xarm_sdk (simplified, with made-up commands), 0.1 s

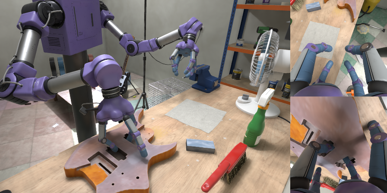R 563 -516 40, 22 -12 -97, 44 90 -1, 43, tips 0 -31 179, 122 -4 174, 2 31 178, -115 0 177. L 685 -7 161, -7 -57 -82, -76 -50 41, 64, tips 0 42 179, 42 0 179, 0 -42 179, -42 0 179. Camera 808 -1003 504, -28 85 -45, 95 32 2
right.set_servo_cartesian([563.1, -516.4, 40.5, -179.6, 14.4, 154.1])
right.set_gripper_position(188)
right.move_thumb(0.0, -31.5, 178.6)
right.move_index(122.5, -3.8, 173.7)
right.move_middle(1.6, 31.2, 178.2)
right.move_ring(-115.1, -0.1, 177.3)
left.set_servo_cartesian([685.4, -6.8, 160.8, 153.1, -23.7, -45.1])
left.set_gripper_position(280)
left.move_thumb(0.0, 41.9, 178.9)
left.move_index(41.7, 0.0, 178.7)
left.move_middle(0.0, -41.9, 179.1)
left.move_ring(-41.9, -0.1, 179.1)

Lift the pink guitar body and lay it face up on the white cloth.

right.set_servo_cartesian([558.4, -472.4, 40.6, -179.8, 15.9, 147.6])
right.set_gripper_position(123)
right.move_thumb(0.0, -10.8, 168.1)
right.move_index(116.2, 0.3, 176.4)
right.move_middle(-1.3, 3.2, 163.2)
right.move_ring(-116.1, 0.0, 177.3)
left.set_servo_cartesian([681.6, -29.5, 148.2, 151.4, -25.0, -48.9])
left.set_gripper_position(279)
left.move_thumb(0.0, 42.0, 179.3)
left.move_index(42.1, 0.0, 179.3)
left.move_middle(0.0, -41.7, 179.3)
left.move_ring(-41.7, 0.0, 179.3)
